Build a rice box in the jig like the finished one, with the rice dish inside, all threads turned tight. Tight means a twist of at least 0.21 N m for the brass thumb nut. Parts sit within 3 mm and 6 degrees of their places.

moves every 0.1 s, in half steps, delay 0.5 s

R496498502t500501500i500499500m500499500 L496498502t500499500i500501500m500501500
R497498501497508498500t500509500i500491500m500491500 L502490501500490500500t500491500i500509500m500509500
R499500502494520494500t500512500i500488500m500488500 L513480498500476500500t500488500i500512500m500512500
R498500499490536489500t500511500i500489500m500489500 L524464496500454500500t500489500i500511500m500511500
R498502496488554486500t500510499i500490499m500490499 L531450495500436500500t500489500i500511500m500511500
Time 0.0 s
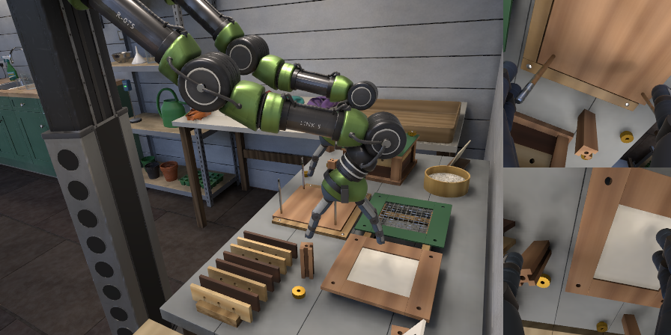C524 R538618416500600500598500479126t500425646i512574647m488574647e475532429 L550618494500600500402500521126t500575645i512426647m488426647e493532524

R494500494487568483500t500511500i500489500m500489500 L531438495498420499500t500489500i500511500m500511500
R489498491489576484500t500511500i500489500m500489500 L528432496498412499500t500489500i500511500m500511500
R479494488493580484500t500512500i500488500m500488500 L518434497498410499500t500489500i500511500m500511500
R474492484498582485500t500511500i500489500m500489500 L512436500500414500500t500489500i500511500m500511500
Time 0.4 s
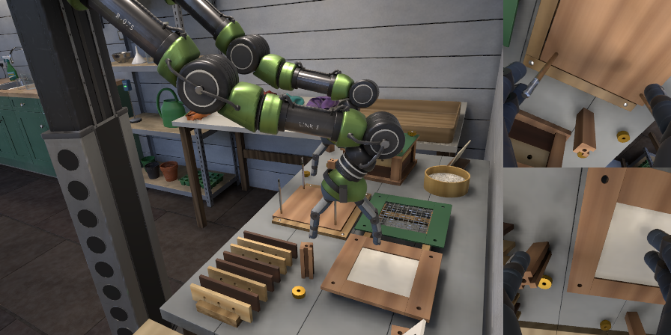C524 R538618416502600497595497470109t500436646i512562647m488562647e473534430 L552616493500600500400500509110t500564646i512437647m488437647e494531524

R464490485501582487500t500511500i500489500m500489500 L494450525499422502500t500489500i500511500m500511500
R460486485506584490500t500511500i500488500m500488500 L475466560499428502500t500489500i500511500m500511500
R452484490510584495500t500512500i500488500m500488500 L454480599499428502500t500496500i500503500m500503500
R446480493514582497500t500504500i500498500m500498500 L443486625500424500500t500484497i500512498m500512498
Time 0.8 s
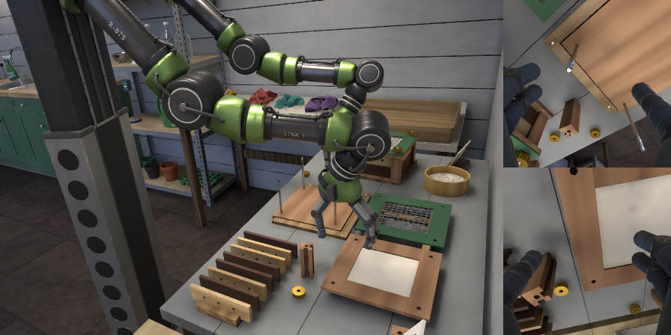C524 R537618414508599487574485434083t500449646i512549647m488549647e463542430 L558605492501600500408501461084t500551646i512450647m488450647e493534529

R438478498519580500500t500510498i500492499m500492499 L437486639500420500500t500496499i500503499m500503499
R434476500520576502500t500504500i500495500m500495500 L435486643500418500500t500484497i500513498m500513498
R440478503520566505500t500510498i500492499m500492499 L435486643500418500500t500504501i500498501m500498501
R450482505517552506500t500521494i500483496m500483496 L436486641500418500500t500505501
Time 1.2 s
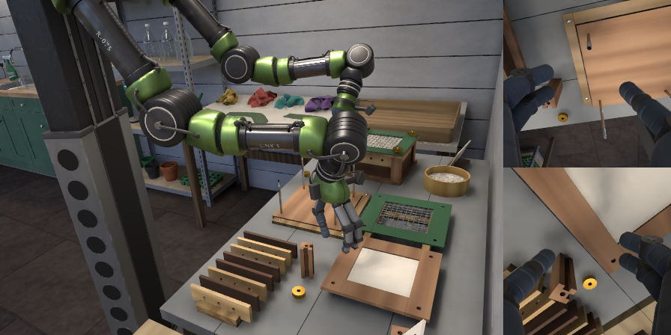C524 R531616411508599486533484407056t500463646i512536647m488536647e450549430 L555598500500600500434500425061t500539646i512462647m488462647e483543537

R467488504514534504500t500506499i500495499m500495499 L439486640502418501500i500495501m500495501
R483492501t500494502i500504501m500504501 L439486640502418501500
R492496502 L439486640502418501500
L439486640502418501500
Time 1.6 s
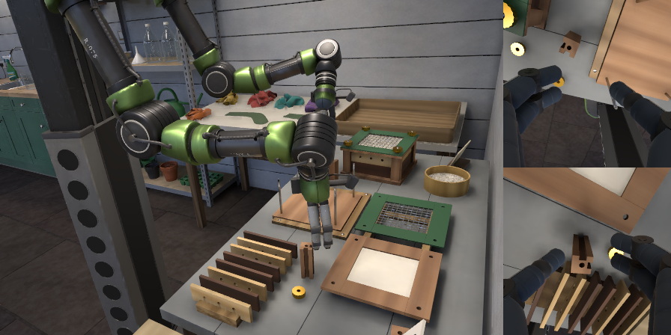C524 R521613411502600494489494401042t500470645i512529647m488529647e438554431 L545596524500600499476499403041t500528644i512470646m488470646e464554549

L438486638502420501500
L440486634502422501500
L449488616503432499500
L458490594503446499500
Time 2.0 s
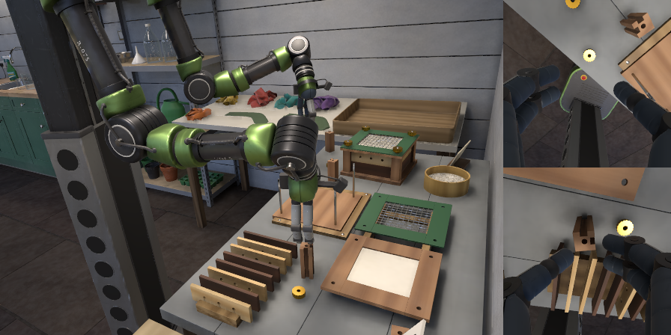C524 R517611412500600500474500403037t500473645i512527646m488527646e434555432 L535594548500600499525499403053t500536645i512465647m488465647e447558553

L472494562503464499500
L485496533502482501500
hold
hold
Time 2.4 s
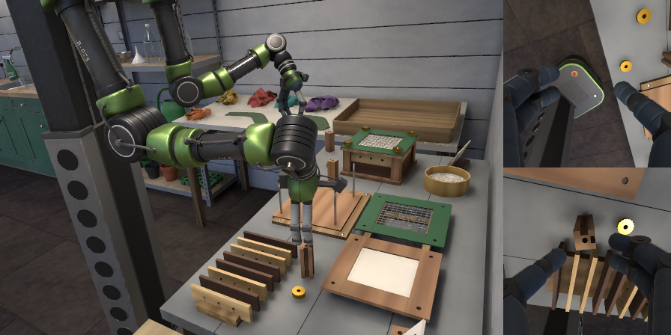C524 R517611412500600500474500403042t500471646i512529647m488529647e434555432 L525591570500600499565499424053t500536645i512465647m488465647e437559553

hold
hold
hold
hold
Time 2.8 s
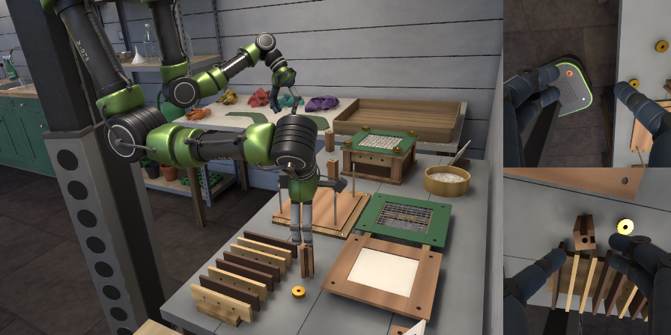C524 R517611412500600500474500403042t500470646i512529647m488529647e434555432 L522591578500600500576499436053t500536645i512465647m488465647e435559552

R496498500 L497498501
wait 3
R497514501
R498530503500498500500
R498546503
R500550504
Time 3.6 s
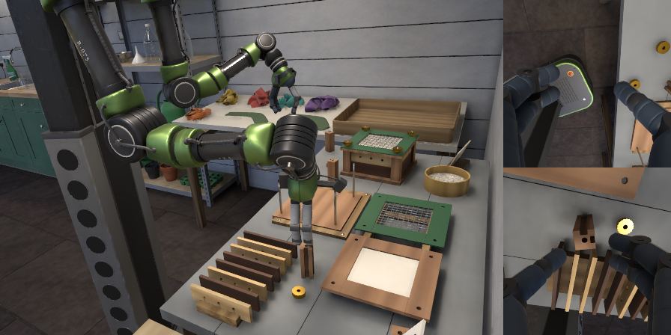C524 R516611412500600500474500403042t500470646i512529647m488529647e434555432 L522590578500600500576500435053t500536645i512465647m488465647e435559552

R498548503
R499538502
R497524501
hold
hold
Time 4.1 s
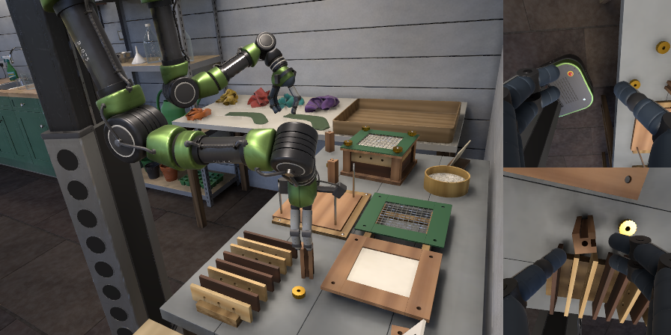C524 R516616413500600500475500403042t500470646i512529647m488529647e434555432 L522590578500600500576500435053t500536645i512465647m488465647e435559552

hold
hold
Rt500509500i500492500m500492500
Rt500512500i500488500m500488500
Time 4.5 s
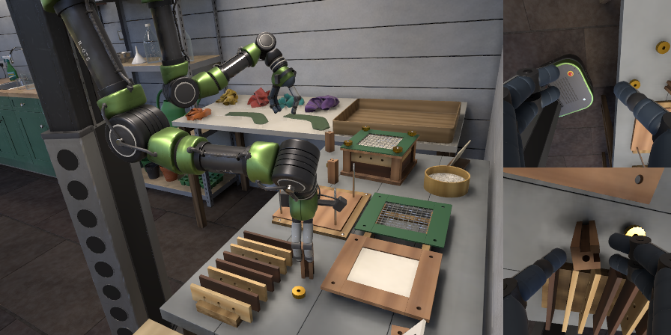C524 R517623413500600500475500403042t500470646i512529647m488529647e434555432 L522590578500600500576500435053t500536645i512465647m488465647e435559552

Rt500508500i500492500m500492500
Rt500508497i500493498m500493498
Rt500519492i500486495m500486495
Rt500528486i500478491m500478491
R497486501t500528485i500477490m500477490
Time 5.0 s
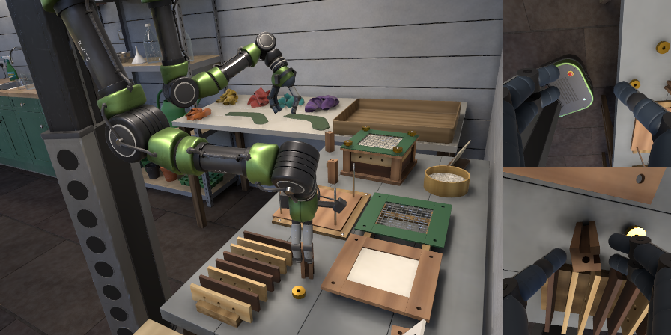C524 R516623413500600500475500403035t500474646i512526647m488526647e434555432 L522590578500600500576500435053t500536645i512465647m488465647e435559552

R499464502i500476490m500476490
R499432506t500527486i500475490m500475490
R501400514
R500380531500502500500
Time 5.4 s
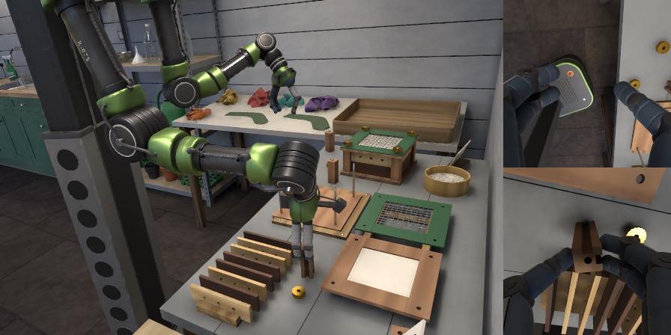C524 R516623413500600500475500403021t500482644i512520646m488520646e434555432 L522590578500600500576500435053t500536645i512465647m488465647e435559552

R502372550499504502500
R503382576499506502500
R505398601499508502500
R507420621500510500500
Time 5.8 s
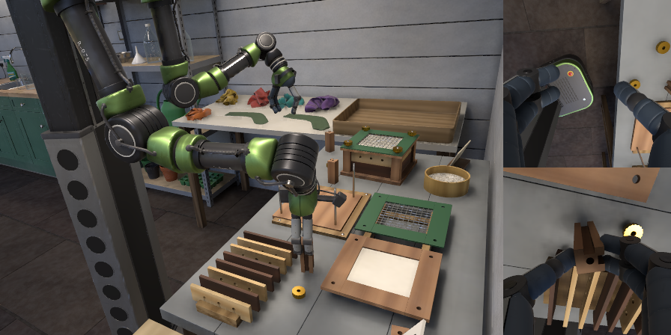C524 R517616413500600500475500403019t500483643i512520646m488520646e433555433 L522590578500600500576500435053t500536645i512465647m488465647e435559552

R508442633500512500500
R509462641500512500500
R508476645500512500500
R509482648500512500500
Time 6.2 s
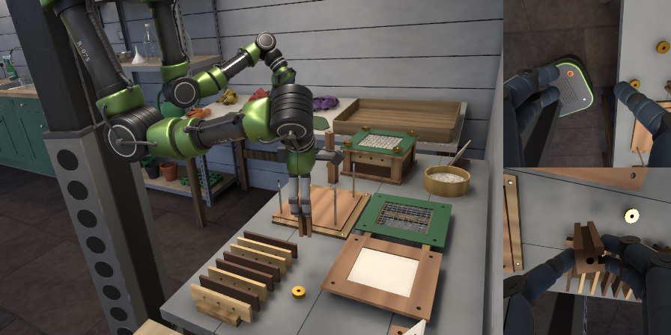C524 R518595423500600499473499404019t500483643i512520646m488520646e433556436 L522590578500600500576500435053t500536645i512465647m488465647e435559552

R509486648500514500500
R509486648500514500500
R509486648500514500500
R509486648500512500500
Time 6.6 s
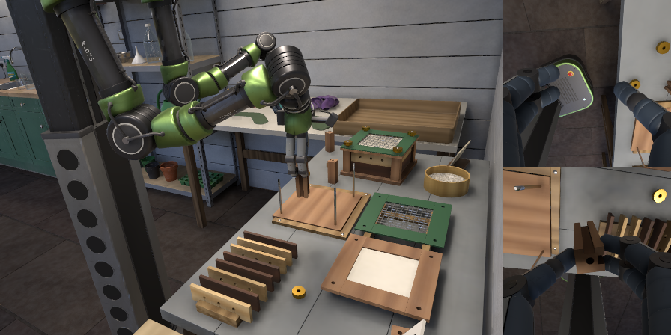C524 R519586445500600498466498406019t500483643i512520646m488520646e432556441 L522591578500600500576500435053t500536645i512465647m488465647e435559552

R509486648500512500500t500526487i500475489m500475489
R508486645500512500500
R508490638500512500500
R505500620500510500500 L497498498
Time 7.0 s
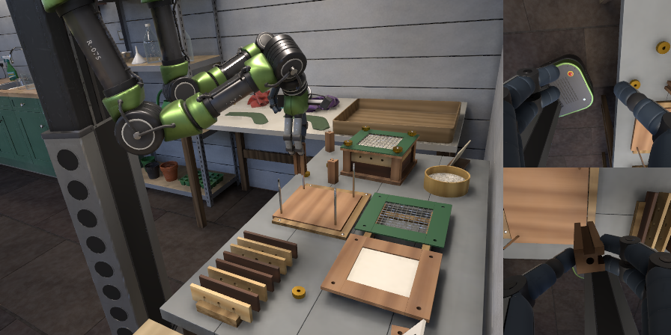C524 R521583470499600497459497409019t500483643i512520646m488520646e434556447 L522591578500600500576500435053t500536645i512465647m488465647e435559552

R504518594501508498500
R501536564501506498500
R499548537
R500544516
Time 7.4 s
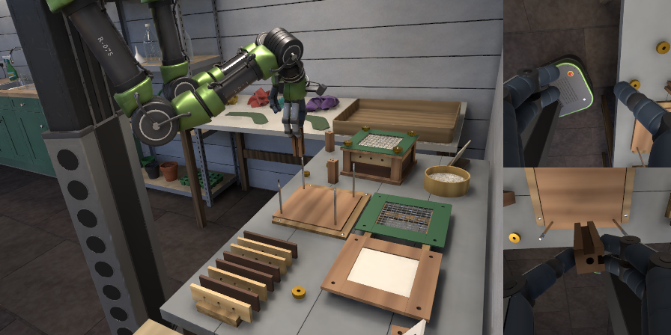C524 R523582493498600496453496412019t500483643i512520646m488520646e439554453 L522591578500600500576500435053t500536645i512465647m488465647e435559552

R497528505
hold
hold
hold
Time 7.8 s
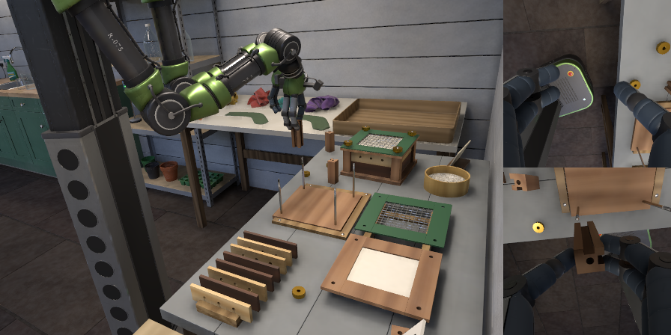C524 R525584511498600496448496414019t500483643i512520646m488520646e443552460 L522591579500600500576500435053t500536645i512465647m488465647e435559552

hold
hold
hold
R498498496
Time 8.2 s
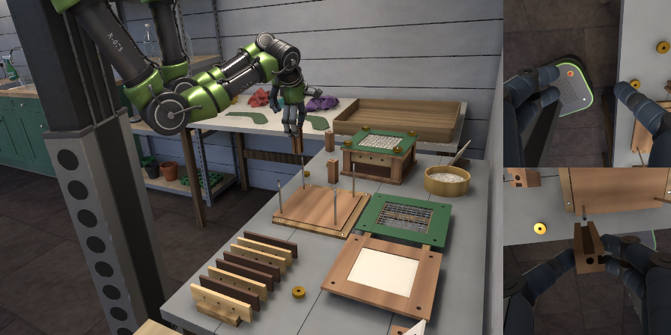C524 R525590513498600496448496415019t500483643i512520646m488520646e442552460 L522591578500600500576500435053t500536645i512465647m488465647e435559552

Rt500525488i500474489m500474489
hold
R499498497
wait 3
R499500497
R500502496499500502500
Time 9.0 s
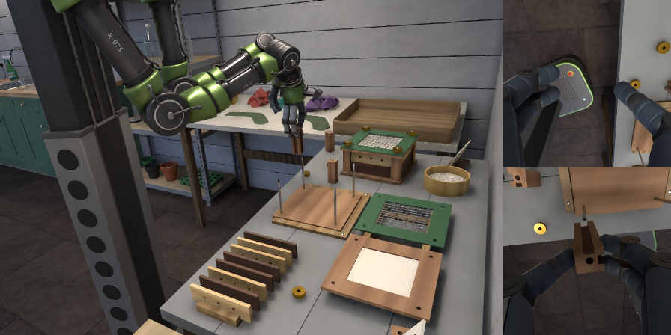C524 R525590513498600497448496415019t500483644i512519646m488519646e442552460 L522591578500600500576500435053t500536645i512465647m488465647e435559552

R504504493501500503500
R507504492
R507504492
R507506492501500503500
R507506492
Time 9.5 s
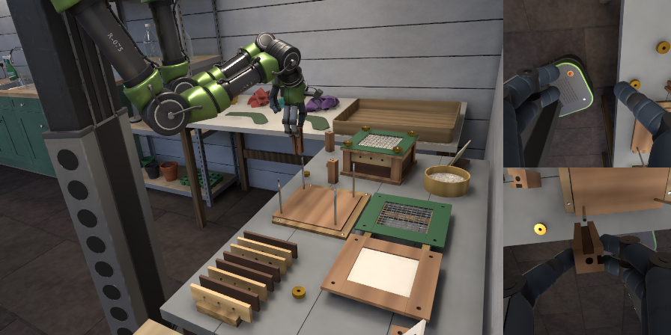C524 R525590513498600496448496415019t500483644i512519646m488519646e442552460 L522591578500600500576500435053t500536645i512465647m488465647e435559552

R507506492
R504506493
R501508494
R499510497
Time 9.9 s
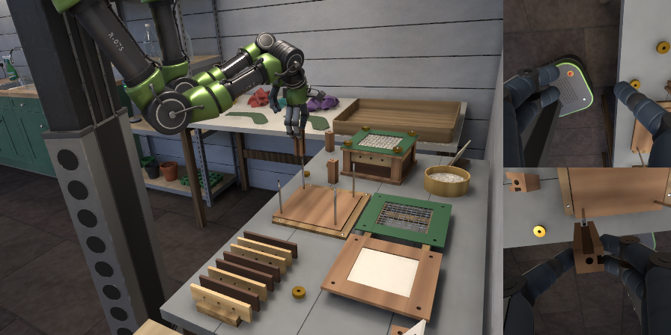C524 R527591512496600497448495415019t500483644i512519646m488519646e444551460 L522591578500600500576500435053t500536645i512465647m488465647e435559552

R497512498
R497512498
R497512498
R499512497
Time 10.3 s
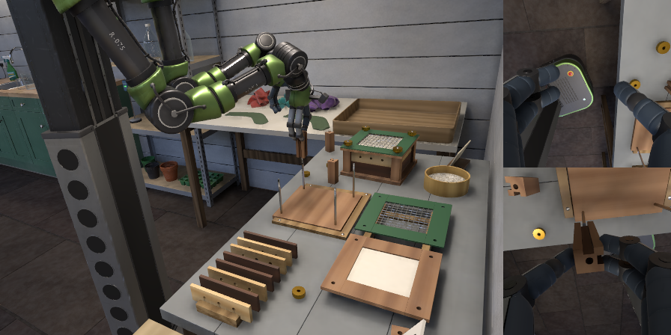C524 R528592511496600497448495415019t500483644i512519646m488519646e445551460 L522591578500600500576500435053t500536645i512465647m488465647e435559552

R499512497
R498512496
R497510498
R497512498
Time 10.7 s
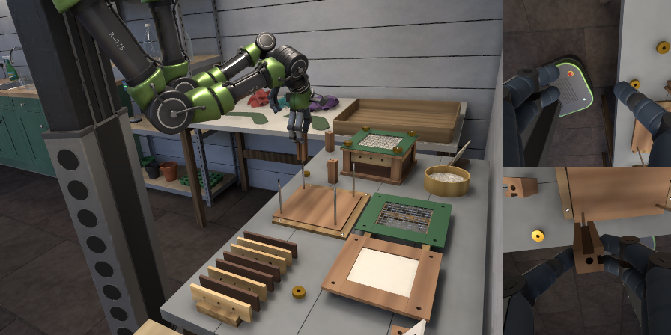C524 R528595511496600497448495415019t500483644i512519646m488519646e444551460 L522591578500600500576500435053t500536645i512465647m488465647e435559552

R497512498
R497512498
R497512498
R497510498
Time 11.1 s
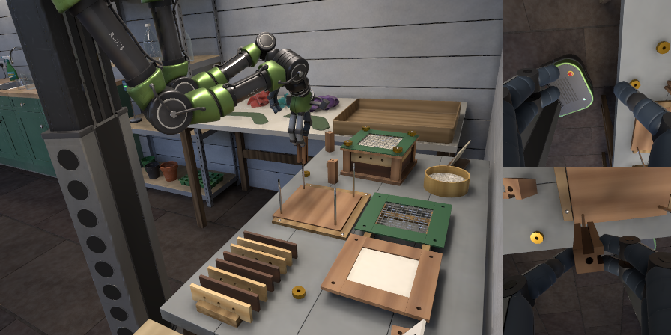C524 R528597510496600497448495415019t500483644i512519646m488519646e444551459 L522591578500600500576500435053t500536645i512465647m488465647e435559552

hold
R499502497
hold
hold
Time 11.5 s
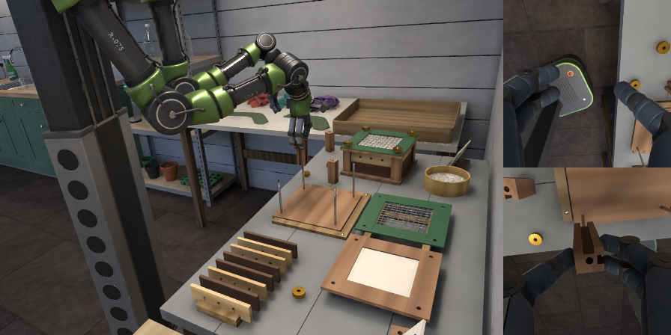C524 R528599510496600497448495415019t500483644i512519646m488519646e444551459 L522591578500600500576500435053t500536645i512465647m488465647e435559552

R498498499
R498500499t500525489i500474488m500474488
R496514502498498499500
R495530504494498499500
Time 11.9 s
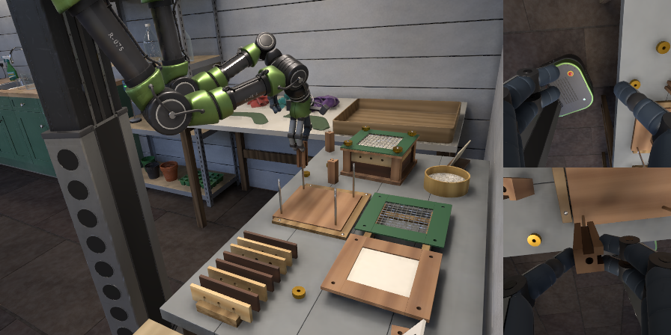C524 R528600510496600497448495415019t500483644i512519646m488519646e444551459 L522591578500600500576500435053t500536645i512465647m488465647e435559552

R495550504
R495562504494500499500i500476489m500476489
R496570502497500498500
R497570501
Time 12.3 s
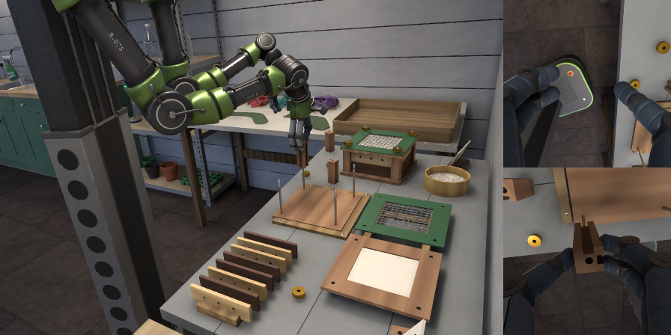C524 R528601510496600497448495415020t500482644i512519646m488519646e444551459 L522591578500600500576500435053t500536645i512465647m488465647e435559552

R497562498t500525489
R497550498
R497530498
hold
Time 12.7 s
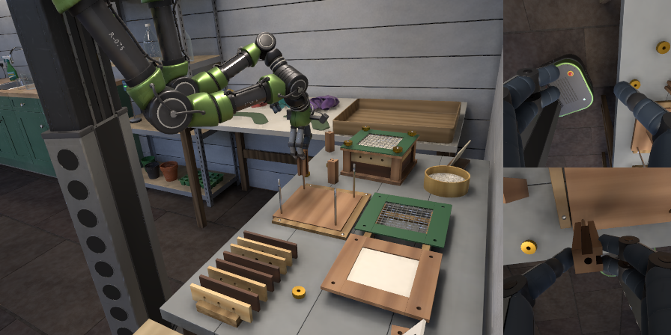C524 R528611511496600493449492415020t500482644i512519646m488519646e444551460 L522591578500600500576500435053t500536645i512465647m488465647e435559552

R498504499
hold
hold
hold
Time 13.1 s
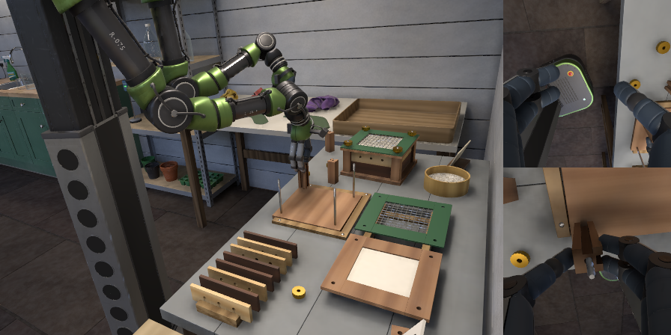C524 R528620511497600493449492415020t500482644i512519646m488519646e444551461 L522591578500600500576500435053t500536645i512465647m488465647e435559552

Rt500513496i500488496m500488496
Rt500499500i500499500m500499500
Rt500498500i500501500m500501500
Rt500497500i500502500m500502500
Rt500497500i500503500m500503500
Rt500492500i500508500m500508500
Rt500492500
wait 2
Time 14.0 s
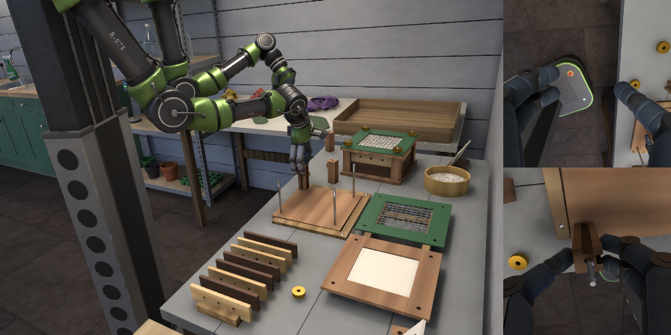C524 R528620511497600493449492415024t500479645i512520646m488520646e445551461 L522591578500600500576500435053t500536645i512465647m488465647e435559552

hold
hold
hold
R497496498
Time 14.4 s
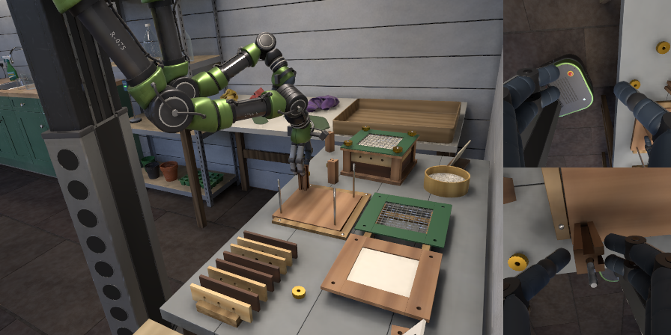C524 R528621511497600493449492415038t500472645i512527646m488527646e445551461 L522591578500600500576500435053t500536645i512465647m488465647e435559552

hold
R497484498
R498462499
R498430499
R498398499
R496382491499494502500
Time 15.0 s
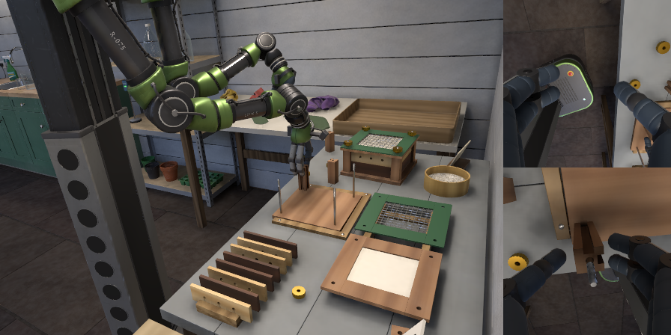C524 R528620511497600493449492415041t500470645i512529646m488529646e444551461 L522591578500600500576500435053t500536645i512465647m488465647e435559552

R493384477495486504500
R487406455489474507500
R482434433481460507500
R478464409474444508500
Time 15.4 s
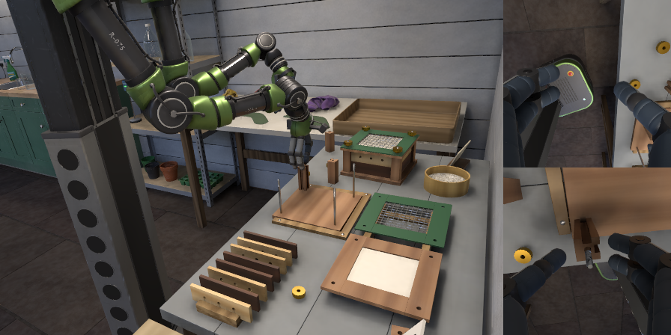C524 R528611511497600493449492415041t500470645i512529646m488529646e444551460 L522591578500600500576500435053t500536645i512465647m488465647e435559552

R472488387469430509500
R468504371464420506500
R464512362463414503500
R462516358464412497500
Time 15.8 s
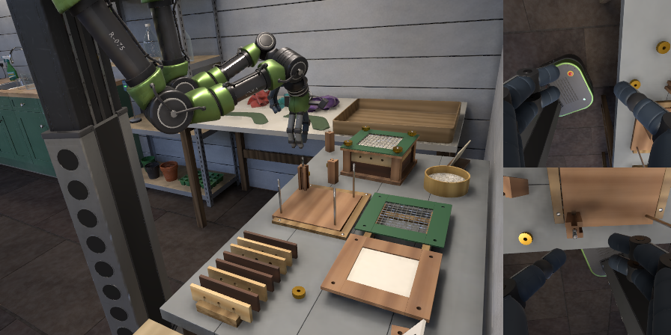C524 R526594505496599487460487409041t500470645i512529646m488529646e445551459 L522591578500600500576500435053t500536645i512465647m488465647e435559552

R460516357466412494500
R460516354470412491500
R461516355474412489500
R461516360479414488500
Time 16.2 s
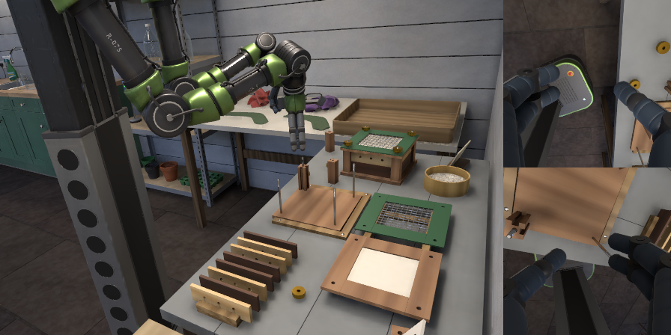C524 R522593485503595468503468405041t500470645i512529646m488529646e442553455 L522591578500600500576500435053t500536645i512465647m488465647e435559552

R462516365484418488500
R464514371487422490500
R467514377491426492500
R469512381494430494500
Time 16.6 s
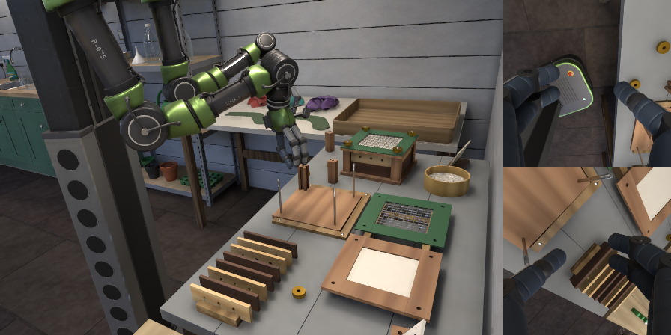C524 R517595463524588459541453422041t500470645i512529646m488529646e432556450 L522591578500600500576500435053t500536645i512465647m488465647e435559552

R472512385496432495500
R473512386498434499500
R472512387499434502500
R473512386499432506500
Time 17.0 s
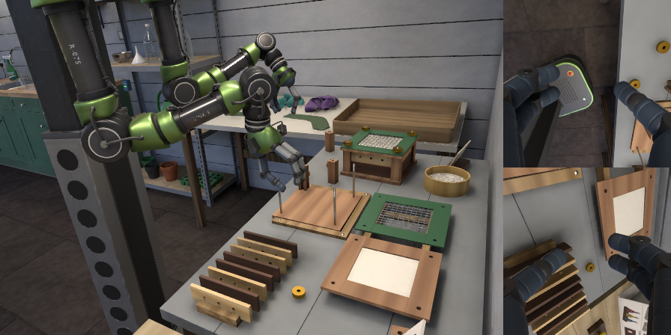C524 R511598438549582472570443457041t500470645i512529646m488529646e411559443 L522590578500600500576500435053t500536645i512465647m488465647e435559552

R474510381498430511500
R474510377495428516500
R474512370492424521500
R474512365488420528500
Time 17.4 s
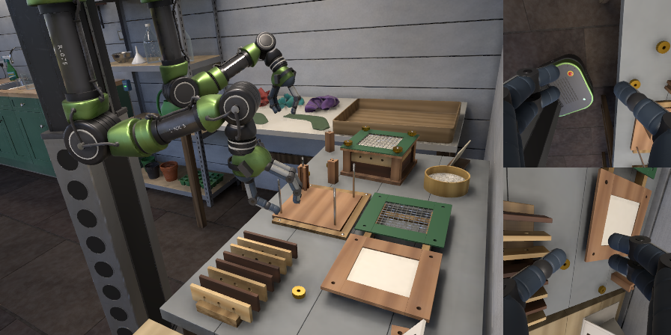C524 R507600419558581493580442488041t500470645i512529646m488529646e407559444 L522590578500600500576500435053t500536645i512465647m488465647e435559552

R473512362482418534500
R473510362474418536500
R472510364468418534500
R474510370464420532500
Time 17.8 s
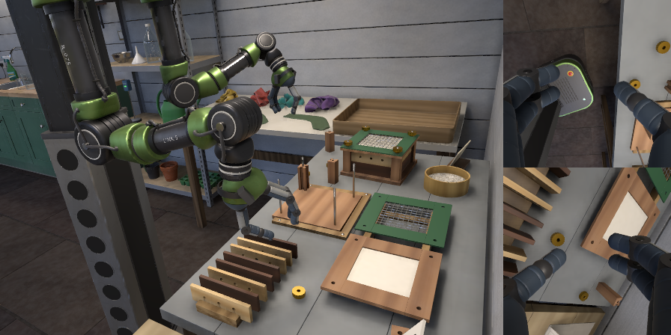C524 R502602400550586515582448524041t500470645i512529646m488529646e416559440 L522590578500600500576500435053t500536645i512465647m488465647e435559552

R476510378459422529500
R477508395460432523500
R482506417465444516500
R487504443475462511500
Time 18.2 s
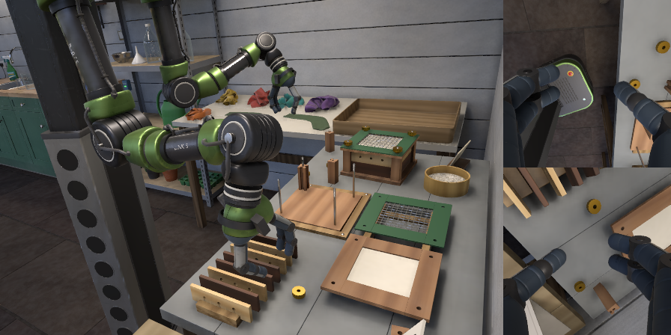C524 R497604376523595522568468566041t500470645i512529646m488529646e429556429 L522590578500600500576500435053t500536645i512465647m488465647e435559552

R495502469
R498500487493492500500
hold
hold
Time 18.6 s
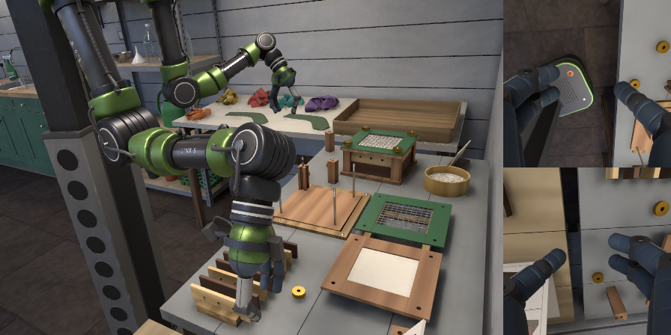C524 R492606357502600507538493592041t500470645i512529646m488529646e432555426 L522590578500600500576500435053t500536645i512465647m488465647e435559552

hold
hold
R499500502
R500500504
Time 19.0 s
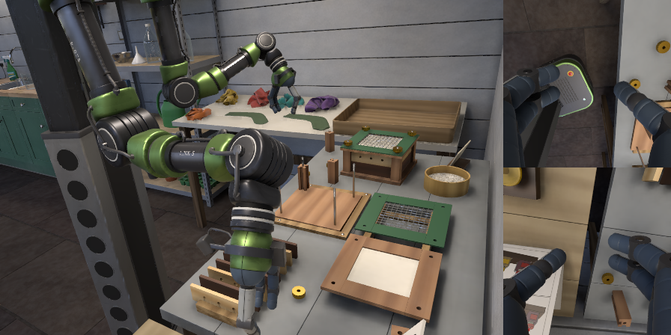C524 R491607353499600501530500596041t500470645i512529646m488529646e431555426 L522590578500600500576500435053t500536645i512465647m488465647e435559552

hold
hold
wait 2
B502501500
B509503498
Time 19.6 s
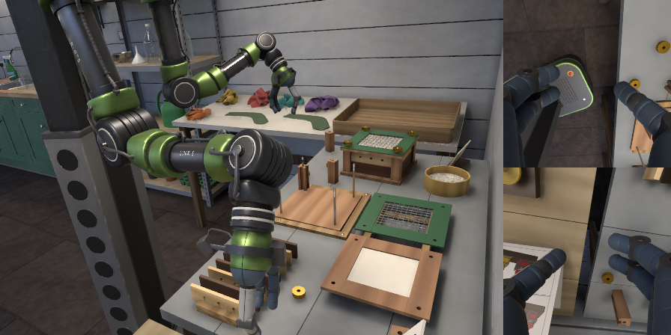C524 R492607354500600500529500596041t500470645i512529646m488529646e431555426 L522590578500600500576500435053t500536645i512465647m488465647e435559552

B519507496
B529511494
R508502502 B538514492
B545516491
B550518490
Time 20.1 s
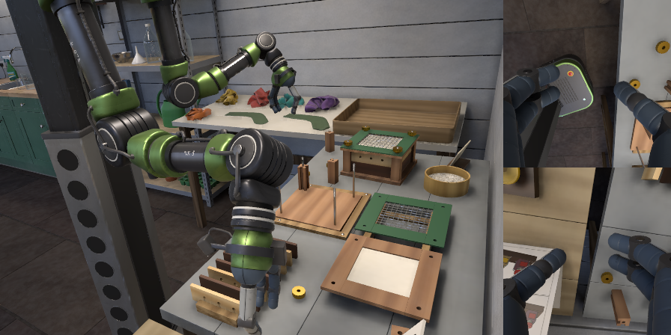C524 R492607354500600500530500595041t500470645i512529646m488529646e432555426 L523590578500600500576500435053t500536645i512465647m488465647e436559552

B554519489
B556520489
B555520489
B553519489
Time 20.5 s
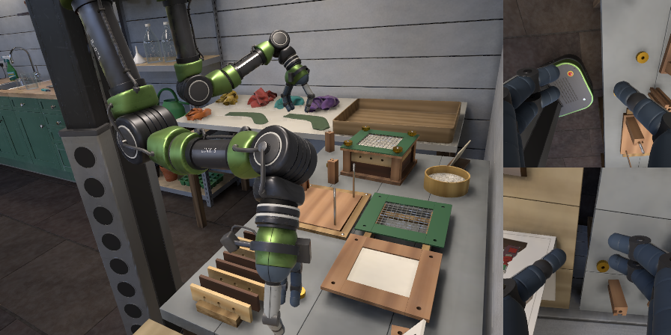C524 R503607354500600500531500595041t500470645i512529646m488529646e442555427 L537590578500600500575500434053t500536645i512465647m488465647e448559553

B549517490
B544516491
B536513492
B528510494
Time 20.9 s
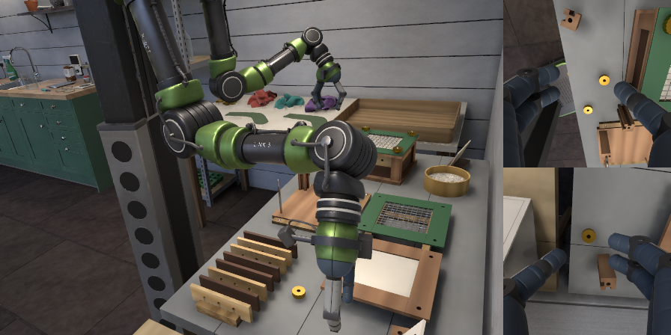C524 R526607354500600500535500594041t500470645i512529646m488529646e469555430 L569590576500600500573500431053t500536645i512465647m488465647e480559555

B518507496
B509504498
hold
hold
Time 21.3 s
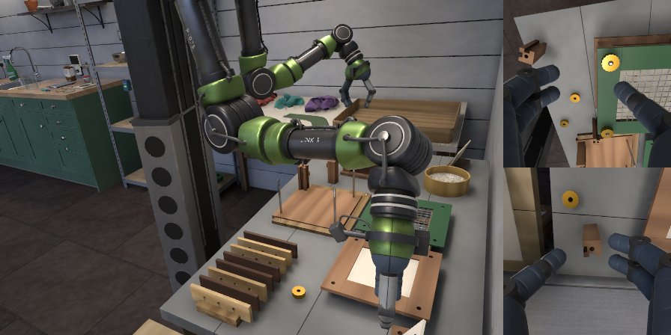C524 R542607353500600500538500593041t500470645i512529646m488529646e487555431 L591591574500600500571500429053t500536645i512465647m488465647e501559555

hold
hold
hold
hold
